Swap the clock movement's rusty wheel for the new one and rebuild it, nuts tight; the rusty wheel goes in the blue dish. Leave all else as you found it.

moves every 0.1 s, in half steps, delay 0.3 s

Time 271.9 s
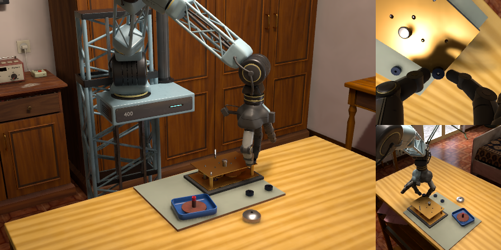C521 R550657587500600500541500591028t500473676i530625657m500524678r470625657e460526624

R500502498500504500500t500504500m500496500
R498500498500504500500t500504500m500496500
R498500500500504500500t500499500m500501500
R500500500500510500500t500503499i500498502m500493498r500499501
R500500500502542500500t500507497i500493506m500487495r500495504
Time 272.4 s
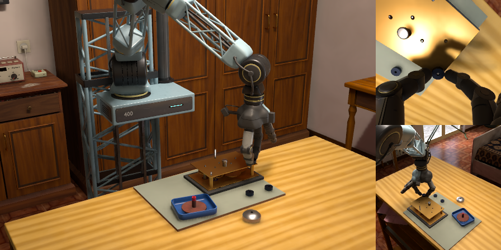C521 R550658587500600500543500590022t500476676i530625657m500521678r470625657e460526624

R500500500502576500500t500511496m500482493r500491507
R500498500500568500500i500492506r500492507
R500500500500534500500i500492506r500492506
Ri500492506m500484494r500492506
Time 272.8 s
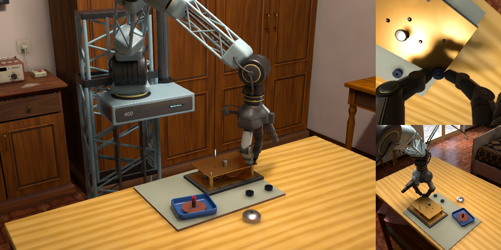C521 R550658587500600500553500585020t500478675i530623659m500521678r470623659e461525625

Ri500492505r500492505
Ri500492505r500492505
R500500500500514502500i500492505r500492505
R500500500500552502500i500492505r500492504
